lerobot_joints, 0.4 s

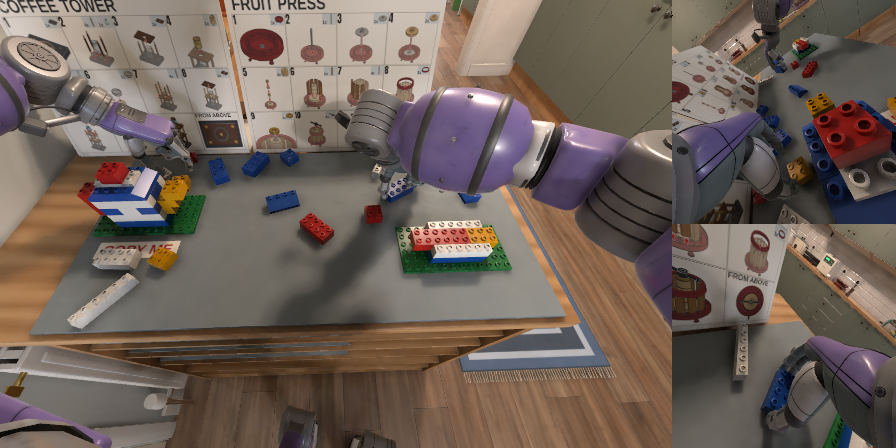R joints 106 10 -95 83 47 -100 117, 563 -9 26, 0 0 -100, 73 -68 0, 61, tips 15 9 124, 24 84 126, 6 85 125, -10 40 66. L joints 114 79 -102 73 132 -67 -83, 461 455 54, 0 0 -100, -44 90 0, 25, tips 15 -19 124, 15 -75 126, 6 -43 74, -10 -40 66. Torso joints 424. Base. Head 15 55. Camera 158 19 435, 55 15 -82, 26 -96 0
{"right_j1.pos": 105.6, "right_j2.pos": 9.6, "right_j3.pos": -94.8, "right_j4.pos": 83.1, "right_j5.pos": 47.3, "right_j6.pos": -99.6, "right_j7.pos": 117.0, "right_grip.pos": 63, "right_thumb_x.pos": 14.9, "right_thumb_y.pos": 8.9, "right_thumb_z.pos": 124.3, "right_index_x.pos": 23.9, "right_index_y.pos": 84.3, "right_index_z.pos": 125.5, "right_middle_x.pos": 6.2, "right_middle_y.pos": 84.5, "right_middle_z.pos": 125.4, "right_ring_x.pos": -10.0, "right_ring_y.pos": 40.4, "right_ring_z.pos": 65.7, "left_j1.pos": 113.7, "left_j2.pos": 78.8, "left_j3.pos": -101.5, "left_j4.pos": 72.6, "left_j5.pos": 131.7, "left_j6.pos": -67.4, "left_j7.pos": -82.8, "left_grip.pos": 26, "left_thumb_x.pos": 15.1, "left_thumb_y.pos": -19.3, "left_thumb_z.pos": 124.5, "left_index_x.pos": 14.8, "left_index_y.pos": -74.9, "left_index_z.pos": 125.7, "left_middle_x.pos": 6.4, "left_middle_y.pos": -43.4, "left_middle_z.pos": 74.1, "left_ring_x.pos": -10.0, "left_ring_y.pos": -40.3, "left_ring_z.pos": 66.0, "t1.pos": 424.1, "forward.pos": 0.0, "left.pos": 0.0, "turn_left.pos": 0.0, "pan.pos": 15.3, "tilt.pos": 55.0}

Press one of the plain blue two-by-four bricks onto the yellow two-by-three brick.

{"right_j1.pos": 105.7, "right_j2.pos": 9.8, "right_j3.pos": -94.7, "right_j4.pos": 83.3, "right_j5.pos": 47.3, "right_j6.pos": -99.7, "right_j7.pos": 117.0, "right_grip.pos": 45, "right_thumb_x.pos": 15.9, "right_thumb_y.pos": 30.1, "right_thumb_z.pos": 121.5, "right_index_x.pos": 22.6, "right_index_y.pos": 74.4, "right_index_z.pos": 124.5, "right_middle_x.pos": 6.2, "right_middle_y.pos": 74.4, "right_middle_z.pos": 123.5, "right_ring_x.pos": -10.0, "right_ring_y.pos": 40.4, "right_ring_z.pos": 61.3, "left_j1.pos": 113.6, "left_j2.pos": 78.9, "left_j3.pos": -101.5, "left_j4.pos": 72.6, "left_j5.pos": 131.7, "left_j6.pos": -67.4, "left_j7.pos": -82.8, "left_grip.pos": 26, "left_thumb_x.pos": 14.5, "left_thumb_y.pos": -19.0, "left_thumb_z.pos": 124.8, "left_index_x.pos": 14.7, "left_index_y.pos": -75.1, "left_index_z.pos": 125.7, "left_middle_x.pos": 6.4, "left_middle_y.pos": -43.4, "left_middle_z.pos": 74.2, "left_ring_x.pos": -10.0, "left_ring_y.pos": -40.3, "left_ring_z.pos": 66.8, "t1.pos": 424.1, "forward.pos": 0.1, "left.pos": -0.1, "turn_left.pos": 0.0, "pan.pos": 15.2, "tilt.pos": 55.0}
